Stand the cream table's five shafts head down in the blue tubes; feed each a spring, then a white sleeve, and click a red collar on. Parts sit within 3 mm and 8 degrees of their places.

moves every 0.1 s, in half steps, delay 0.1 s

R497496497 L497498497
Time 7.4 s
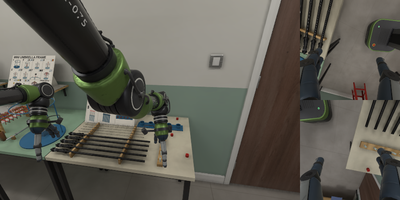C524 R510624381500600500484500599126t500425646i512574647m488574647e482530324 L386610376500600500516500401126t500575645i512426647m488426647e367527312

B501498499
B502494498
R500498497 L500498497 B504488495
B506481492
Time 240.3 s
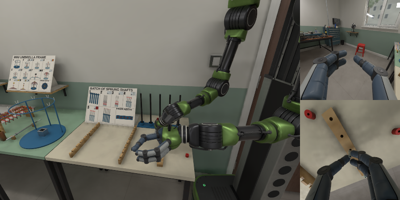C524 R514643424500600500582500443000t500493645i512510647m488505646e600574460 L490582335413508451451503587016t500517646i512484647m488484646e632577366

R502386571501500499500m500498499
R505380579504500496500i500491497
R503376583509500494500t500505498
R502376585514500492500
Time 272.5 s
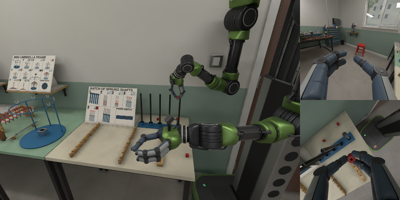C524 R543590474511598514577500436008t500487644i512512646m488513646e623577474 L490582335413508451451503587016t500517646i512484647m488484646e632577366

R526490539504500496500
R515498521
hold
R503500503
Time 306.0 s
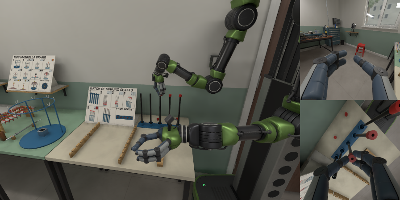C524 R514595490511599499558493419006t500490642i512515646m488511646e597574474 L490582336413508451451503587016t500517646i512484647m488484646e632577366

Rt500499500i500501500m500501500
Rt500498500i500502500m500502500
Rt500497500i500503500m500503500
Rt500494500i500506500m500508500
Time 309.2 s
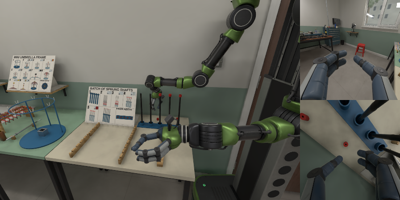C524 R509639516494600492419490442035t500474646i512526647m488526646e580567486 L490582336413508451451503587016t500517646i512484647m488484646e632577366

R520562495500564500500
R523566492499552499500
R517564492499536499500
R511552495499520499500
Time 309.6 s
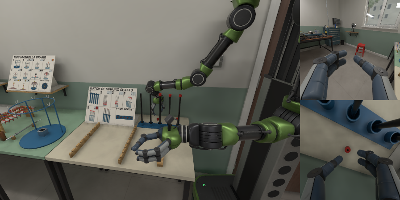C524 R512650515492600494405491470035t500474646i512526647m488526646e577566488 L490582336413508451451503587016t500517646i512484647m488484646e632577366

R507534496
hold
R501506499
hold
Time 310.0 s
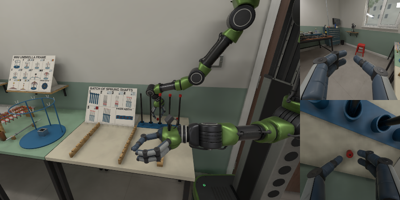C524 R512654515492600494404491474035t500474646i512526647m488526646e576565488 L490582336413508451451503587016t500517646i512484647m488484646e632577366

hold
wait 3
R506510497t500505500i500495500m500496500
R507520496
R507524496t500505500i500495500m500496500
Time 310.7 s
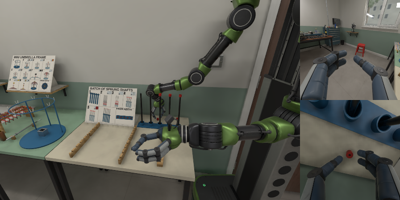C524 R512656514492600494404491474032t500475646i512524647m488524646e575564489 L490582336413508451451503587016t500517646i512484647m488484646e632577366

R504520499t500505500i500495500m500496500
Rt500505500i500495500m500496500
R501506499t500505500i500495500m500496500
R501500499t500505500i500495500m500496500
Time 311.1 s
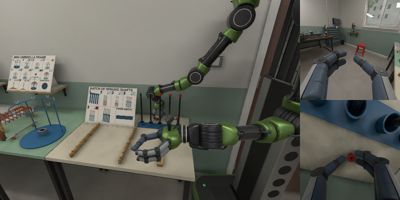C524 R513659514492600494404491474020t500482646i512518647m488520646e574563489 L490582336413508451451503587016t500517646i512484647m488484646e632577366

Rt500505500i500495500m500496500
Rt500505500i500495500m500496500
Rt500505500i500495500m500496500
R503492500t500500499i500500499m500496500
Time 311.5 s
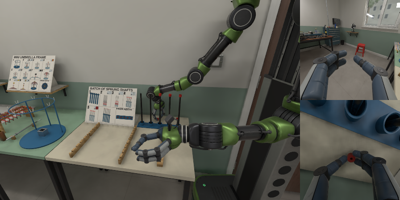C524 R513659514492600494404491474012t500486646i512514647m488516646e574563489 L490582336413508451451503587016t500517646i512484647m488484646e632577366

R500482500t500504498i500497498m500498499
R497458503500496500500t500509496i500493497m500495498
R491434506500488500500t500514495i500490497m500492497
R483418508500468500500t500513494i500489496
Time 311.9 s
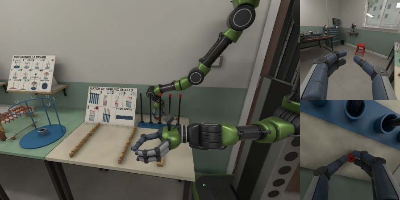C524 R512655514492600494404491473010t500487645i512513646m488515646e576565488 L490582336413508451451503587016t500517646i512484647m488484646e632577366

R472410511500450500500t500512495m500491496
R467410509500436497500
R466412505500430494500
R470408501500428494500
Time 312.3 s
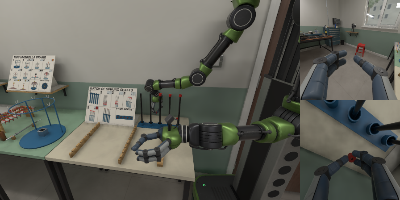C524 R508641516495600492415491447009t500489645i512514647m488515646e577565487 L490582336413508451451503587016t500517646i512484647m488484646e632577366

R475402497500428494500
R480394494500428494500
R483390491502428493500
R487384487502428493500
